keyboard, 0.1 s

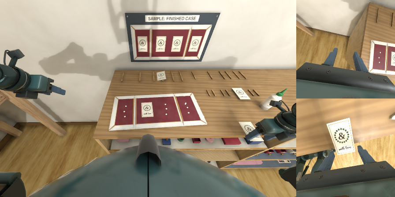R 479 468 195, 0 100 2, 100 0 0, 73. L -375 310 314, -1 86 51, 100 1 1, 50. Base. Head 0 48. Camera 485, 0 74 67, 100 0 0

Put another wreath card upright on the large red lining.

R> f3
